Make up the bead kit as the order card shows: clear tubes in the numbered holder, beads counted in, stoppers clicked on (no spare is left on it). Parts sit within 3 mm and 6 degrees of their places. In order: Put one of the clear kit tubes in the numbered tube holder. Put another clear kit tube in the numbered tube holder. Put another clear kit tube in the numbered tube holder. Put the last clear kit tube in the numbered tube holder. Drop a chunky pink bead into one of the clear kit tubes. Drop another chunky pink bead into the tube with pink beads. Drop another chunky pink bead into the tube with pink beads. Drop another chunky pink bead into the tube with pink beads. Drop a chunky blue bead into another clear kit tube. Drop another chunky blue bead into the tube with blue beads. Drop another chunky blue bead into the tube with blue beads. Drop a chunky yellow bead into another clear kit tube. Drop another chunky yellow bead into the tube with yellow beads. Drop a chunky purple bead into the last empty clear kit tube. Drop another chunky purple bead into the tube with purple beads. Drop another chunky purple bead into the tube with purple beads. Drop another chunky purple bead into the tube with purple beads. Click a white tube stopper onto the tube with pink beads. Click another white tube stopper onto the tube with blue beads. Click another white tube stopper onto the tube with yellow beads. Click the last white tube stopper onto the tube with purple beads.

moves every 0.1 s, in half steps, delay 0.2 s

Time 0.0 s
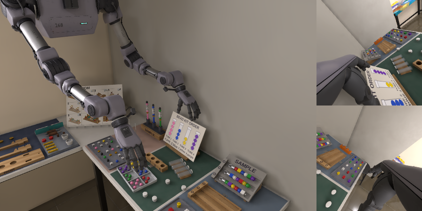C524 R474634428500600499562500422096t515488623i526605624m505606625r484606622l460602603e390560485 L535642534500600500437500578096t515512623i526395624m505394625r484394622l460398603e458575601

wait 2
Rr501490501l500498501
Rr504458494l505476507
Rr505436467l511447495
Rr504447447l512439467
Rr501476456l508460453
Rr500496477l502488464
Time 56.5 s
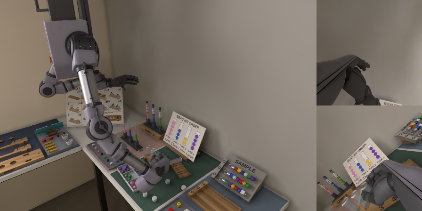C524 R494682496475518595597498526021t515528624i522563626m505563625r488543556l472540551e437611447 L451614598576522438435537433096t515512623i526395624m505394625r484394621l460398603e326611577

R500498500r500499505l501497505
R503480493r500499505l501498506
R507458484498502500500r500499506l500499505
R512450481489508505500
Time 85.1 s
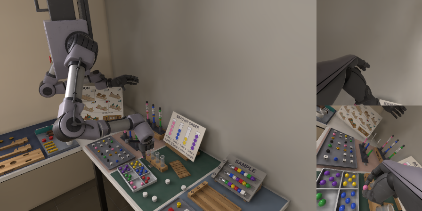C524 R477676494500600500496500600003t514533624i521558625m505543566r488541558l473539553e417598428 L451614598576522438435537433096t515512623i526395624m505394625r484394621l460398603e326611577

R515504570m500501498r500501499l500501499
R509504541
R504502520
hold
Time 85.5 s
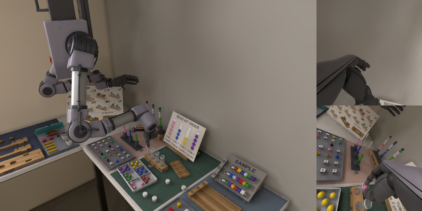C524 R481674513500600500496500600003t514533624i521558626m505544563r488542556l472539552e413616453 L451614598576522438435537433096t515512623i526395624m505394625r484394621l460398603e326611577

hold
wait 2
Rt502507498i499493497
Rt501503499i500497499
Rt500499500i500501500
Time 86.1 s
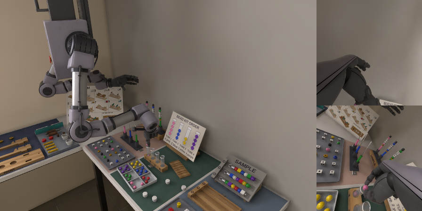C524 R482674514500600500496500600003t514533624i521558626m505544563r488542556l472540551e413618457 L451614598576522438435537433096t515512623i526395624m505394625r484394621l460398603e326611577

hold
Rt500499500i500501500
Rt500499500i500501500
Rt500498500i500502500
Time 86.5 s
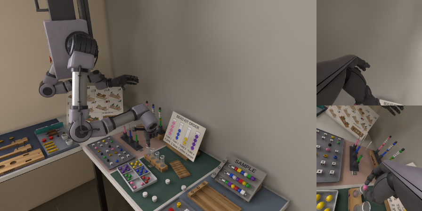C524 R482674514500600500496500600005t514532624i522560626m505544563r488542556l472540551e413618457 L451614598576522438435537433096t515512623i526395624m505394625r484394621l460398603e326611577

Rt500498500i500502500
Ri500503500m500499503r500499502l500499502
Rt501499500m500499506r500499505l500499504
R500500498r500497506l500499505
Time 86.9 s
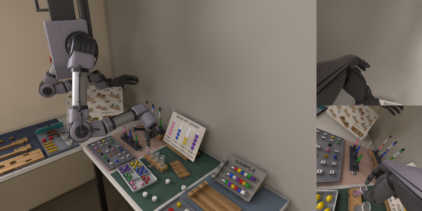C524 R482674514500600500496500600007t514531624i522561626m505544563r488542556l472540551e413618457 L451614598576522438435537433096t515512623i526395624m505394625r484394621l460398603e326611577

R500492484500498500500m500500506r500498506l500499505
R500484463498492498500m500500506r500499505l500499504
R500488433495486497500
R499500410493480497500m500500503
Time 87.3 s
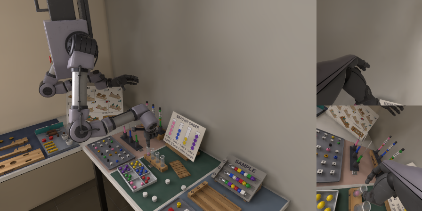C524 R481674513500600500495500600009t515529624i522563626m505543569r489540562l473538557e414617455 L451614598576522438435537434096t515512623i526395624m505394625r484394621l460398603e326611577

R499512400493474495500r500500501l500500501
R499520400493472495500
R497524404491470496500
R497526404490468494500
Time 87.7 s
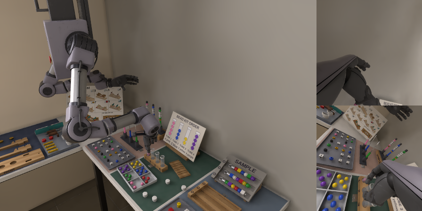C524 R482673498503600496483504599009t515530624i522563626m505543574r489540565l473538559e420605435 L451614598575522438435537434096t515512623i526395624m505394625r484394621l460398603e325611577

R499528404490466494500
R497530404491466496500
R498530408491470496500
R499530418491472496500
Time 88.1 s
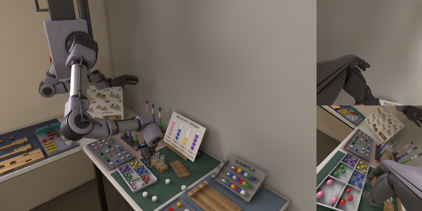C524 R482679475509599491459512590009t515529624i522563626m505543574r489540566l473538560e426593424 L451614598575522438435537434096t515512623i526395624m505394625r484394621l460398603e326611577

R498532443493480497500
R497534470496490499500
R496530493498496498500
R495526503
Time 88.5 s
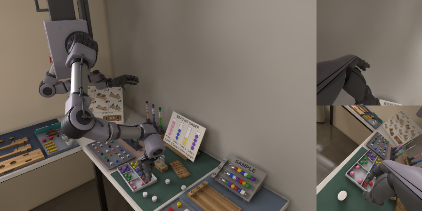C524 R482686458514598488442518579009t515529624i522563626m505543574r489540566l473538560e429590422 L451614598576522438435537433096t515512623i526395624m505394625r484394621l460398603e326611577

R493516506
R493506506
R493500506
R493500506
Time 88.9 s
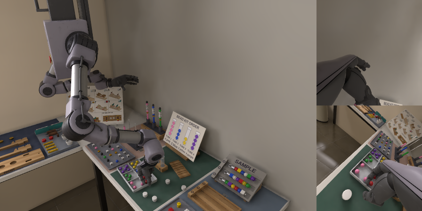C524 R481691457515598487441519578009t515529624i522563626m505543574r489540566l473538560e426595426 L451614598576522438435537433096t515512623i526395624m505394625r484394621l460398603e326611577

R493500506
R492500508
R492500508
R491500506
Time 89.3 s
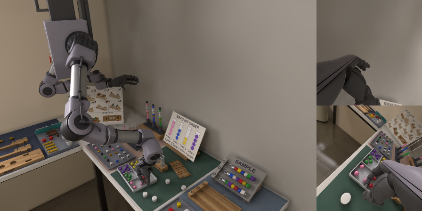C524 R479691458515598487441520578009t515529624i522563626m505543574r489540566l473538560e425596426 L451614598576522438435537433096t515512623i526395624m505394625r484394621l460398603e326611577

R495490503
R498478500
R500480500502502502500
R498492500503508503500
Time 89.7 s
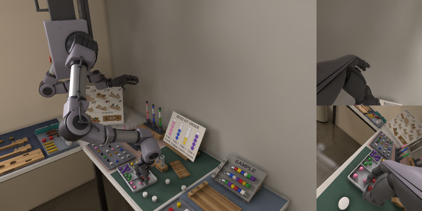C524 R477690460515598487441520578009t515529624i522563626m505543574r489540566l473538560e424595425 L451614598576522438435537433096t515512623i526395624m505394625r484394621l460398603e326611577

R497502505505514505500
R493504508510518506500
R492504508512522508500
R491506506512524508500
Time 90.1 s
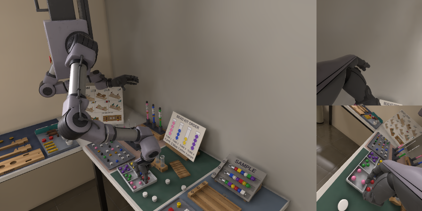C524 R477688460512599488445517582009t515529624i522563626m505543574r489540566l473538560e425592423 L451614598576522438435537433096t515512623i526395624m505394625r484394621l460398603e326611577

R489506506510526508500
R490506508510526510500
R491504506510520508500
R495502505507514505500
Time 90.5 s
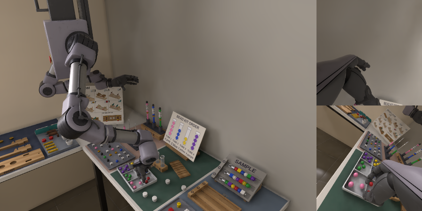C524 R475689462505600495460507591009t515529624i522563626m505543574r489540566l473538560e425590421 L451614598576522438435537433096t515512623i526395624m505394625r484394621l460398603e326611577

R496502501505508503500
hold
hold
R502512502
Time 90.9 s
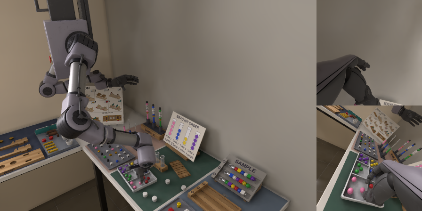C524 R473690463500600499470501595009t515529624i522563626m505543574r489540566l473538560e426589421 L451614598576522438435537433096t515512623i526395624m505394625r484394621l460398603e326611577

R502524502
R500526502
R500518500
R502510498
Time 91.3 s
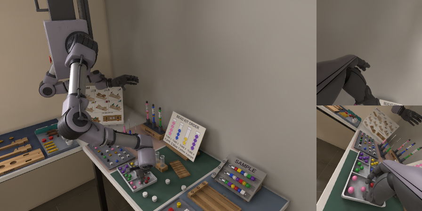C524 R473692463500600500470500596009t515529624i522563626m505543574r489540566l473538560e425592423 L451614598576522438435537433096t515512623i526395624m505394625r484394621l460398603e326611577

hold
hold
hold
Rt500502500i499496500
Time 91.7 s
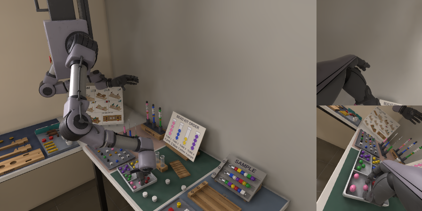C524 R473695463500600500470500596009t515530624i522563626m505543574r489540566l473538560e425595425 L451614598576522438435537433096t515512623i526395624m505394625r484394621l460398603e326611577

Rt500504500i499495500
Ri499495500
Rt500503501i499494500
Rt501501500i500497499
Rt501505498i499493497m500500498r500500498l500500498
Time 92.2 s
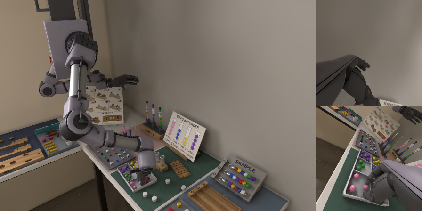C524 R474695463500600500470500595005t515532624i522560626m505543574r489540566l473538560e425595425 L451614598576522438435537433096t515512623i526395624m505394625r484394621l460398603e326611577

Rt501508497i499492496m500500497r500500497
Rm500500497l500500497
R500486502t501510498i499492498m500500497r500500497
R501460506m500500497r500500497l500500498
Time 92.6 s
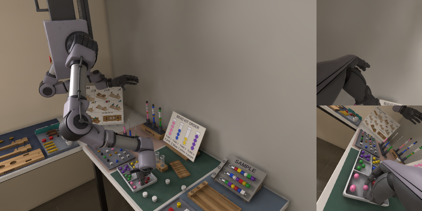C524 R473695463500600500470500595004t514532624i521557625m505543572r489540564l473538558e425595425 L451614598576522438435537433096t515512623i526395624m505394625r484394621l460398603e326611577

R506444527t502509498m500500497l500500498
R510446565t503508498i499491497m500500497r500500497l500500498
R514448603
R518450621m500500497r500501497l500501498
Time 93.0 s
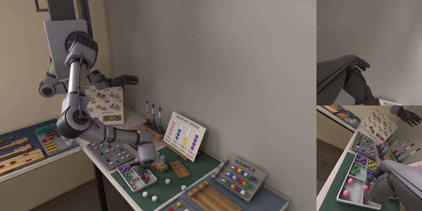C524 R474686467500600500470500595003t514533624i521558626m505543568r489540560l473538555e426589421 L451614598576522438435537433096t515512623i526395624m505394625r484394621l460398603e326611577

R522452626
R522460626
R520474619m500501498r500501499l500501498
R518490602
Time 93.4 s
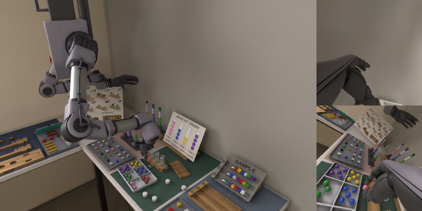C524 R478676492500600500470500595003t514533624i521558626m505543565r488541557l473539553e423600430 L451614598576522438435537433096t515512623i526395624m505394625r484394621l460398603e326611577

R513500577
R507504552m500501499r500501499l500501499
R504504528
R503502512
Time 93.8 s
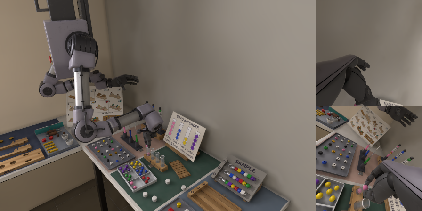C524 R481674512500600500470500596003t514533624i521558626m505544563r488542556l472540551e419617454 L451614598576522438435537433096t515512623i526395624m505394625r484394621l460398603e326611577

hold
hold
hold
Rt501504499i500495499
Rt500499500i500499500
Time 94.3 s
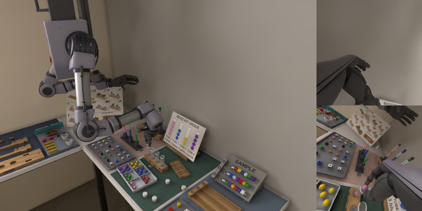C524 R482674515500600500470500595004t514533624i521558626m505545563r488542556l472540551e419619460 L451614598576522438435537433096t515512623i526395624m505394625r484394621l460398603e326611577

Ri500501500
hold
Rt500499500i500501500
Ri500501500
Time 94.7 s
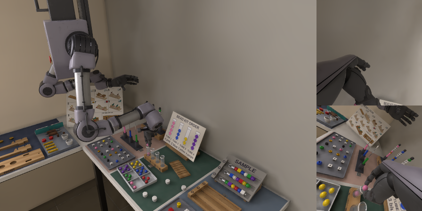C524 R482674515500600500470500595006t514531624i521559626m505545563r488542556l472540551e419619460 L451614598576522438435537433096t515512623i526395624m505394625r484394621l460398603e326611577

Rt500496500i500504500
hold
Rt501498500i501504500m500499504r500499504l500499503
Rt501501500m500499506r500498506l500499504
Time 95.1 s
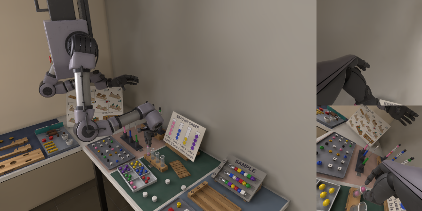C524 R482674515500600500470500595008t514530624i522560626m505545563r488542556l472540551e419619460 L451614598576522438435537433096t515512623i526395624m505394625r484394621l460398603e326611577

R494496491500496500500i500501499r500498508l500499504
R486486474500490502500i500500499m500500506l500499505
R475488450503482505500m500500505r500500504
R464500430506472507500m500499505l500499504
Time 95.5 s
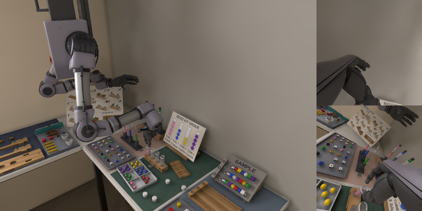C524 R481674514500600500468500595010t515529624i522564626m505544568r489540563l473539555e419619459 L451614598576522438435537433096t515512623i526395624m505394625r484394621l460398603e326611577

R456512420508466507500r500500502l500499502
R455520418508466508500
R456526420506466509500
R458526421506466509500
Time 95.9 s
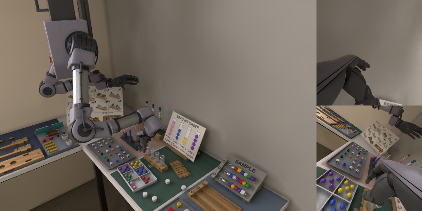C524 R472674499495600504449494586010t515529624i522564625m505543574r489540566l473538559e421610442 L451614598575522438435537434096t515512623i526395624m505394625r484394621l460398603e326611577

R456526422506468509500
R455526418506466509500
R459526423506468507500
R462528430506470507500
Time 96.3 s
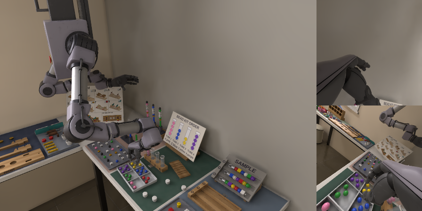C524 R463680481488599506430487570010t515529624i522564625m505543574r489540566l473538559e424602432 L451614598575522438435537434096t515512623i526395624m505394625r484394621l460398603e326611577

R470530445503476505500
R483532469503486503500
R495532487500494502500
R505528495
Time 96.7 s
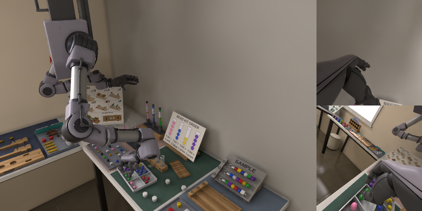C524 R455686467482598507418481555010t515529624i522564625m505543574r489540566l473538559e423600430 L451614598576522438435537433096t515512623i526395624m505394625r484394621l460398603e326611577

R507522496
R509510494
R507502494
R509500494
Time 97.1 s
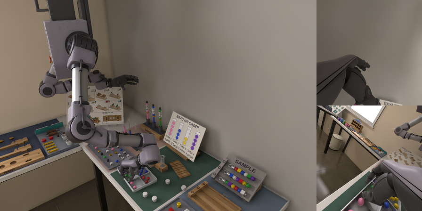C524 R456691466481598507418480554010t515529624i522564625m505543574r489540566l473538559e423605435 L451614598576522438435537433096t515512623i526395624m505394625r484394621l460398603e326611577

R509500496
R509500496
R507500494
R507500494
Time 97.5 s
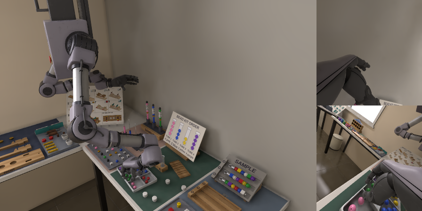C524 R458691465481598507418481553010t515529624i522564625m505543574r489540566l473538559e425605436 L451614598576522438435537433096t515512623i526395624m505394625r484394621l460398603e326611577

R505492497
R504478499
R502478498499500496500
R505490495499502494500
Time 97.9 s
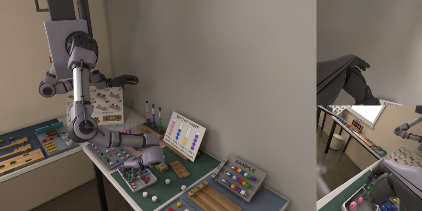C524 R459690464481598507418480554010t515529624i522564625m505543574r489540566l473538559e426605435 L451614598576522438435537433096t515512623i526395624m505394625r484394621l460398603e326611577

R513502493495506489500
R521506491492510481500
R520508489489510478500
R518506490492508481500
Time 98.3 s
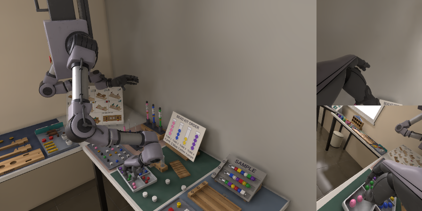C524 R462689463488599505418487556010t515529624i522564625m505543574r489540566l473538559e426601431 L451614598576522438435537434096t515512623i526395624m505394625r484394621l460398603e326611577

R513504493495506489500
hold
R500502500500500498500
hold
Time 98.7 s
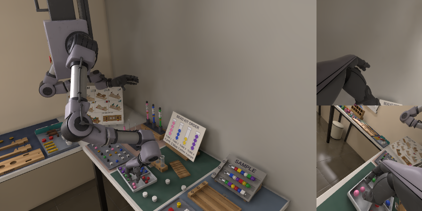C524 R466690461500600500421500561010t515529624i522564625m505543574r489540566l473538559e424598428 L451614598576522438435537433096t515512623i526395624m505394625r484394621l460398603e326611577

R500500500
R500500500500498500500
R502502500500492500500
R502508500500488500500
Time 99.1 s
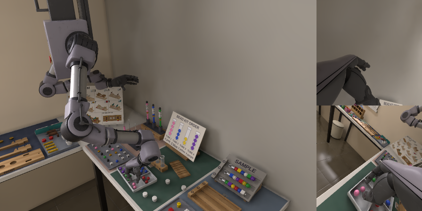C524 R466690461500600500421500561010t515529624i522564625m505543574r489540566l473538559e424598428 L451614598576522438435537433096t515512623i526395624m505394625r484394621l460398603e326611577

R500518500500488500500
R500522500500492500500
R500520500
R500512500
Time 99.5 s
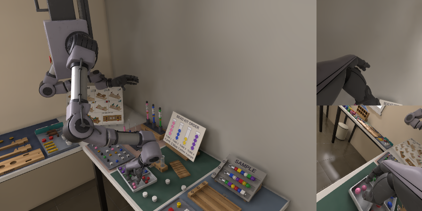C524 R466693461500600500416500555010t515529624i522564625m505543574r489540566l473538559e424601431 L451614598576522438435537433096t515512623i526395624m505394625r484394621l460398603e326611577

hold
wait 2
Rt500504500i500498500
Rt500505500i500496500
Rt500505500
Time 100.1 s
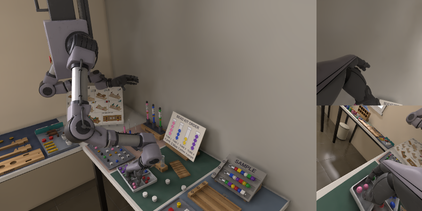C524 R466695461500600500416500554010t515529624i522564625m505543574r489540566l473538559e423603434 L451614598576522438435537433096t515512623i526395624m505394625r484394621l460398603e326611577

Rt500505500i500496500
Rt500501500i500499500
Rt501504498i500496498m500500499r500500499l500500499
Rt501508497i499492497m500500497r500500497l500500497
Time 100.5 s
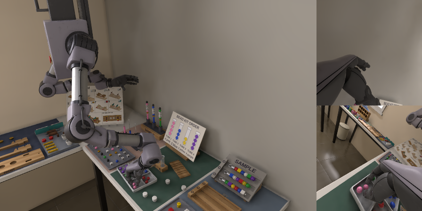C524 R466695461500600500416500554004t515534625i522561626m505543574r489540566l473538559e423603434 L451614598576522438435537433096t515512623i526395624m505394625r484394621l460398603e326611577

hold
R500488502m500500497r500500497
R503468503t502507498m500500497r500500497l500500498
R507454521500506500500m500500497l500500498
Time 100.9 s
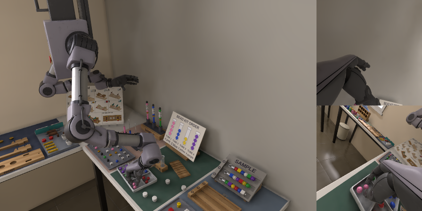C524 R466695461500600500416500554002t514535624i522560625m505543572r489540564l473538557e423603434 L451614598576522438435537433096t515512623i526395624m505394625r484394621l460398603e326611577

R515450552500514500500m500500497r500500497l500500498
R524454581500522500500m500500497r500500497l500501498
R530460598500526500500
R531462604500526500500m500500497r500501497l500501498
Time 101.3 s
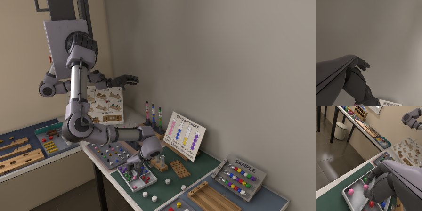C524 R467686466500600500418501558002t514535624i522560625m505543568r489540561l473538555e424599429 L451614598576522438435537433096t515512623i526395624m505394625r484394621l460398603e326611577

R531464604502526500500
R531466604502526500500
R532472608500526500500m500501498r500501499l500501498
R530484600500522500500
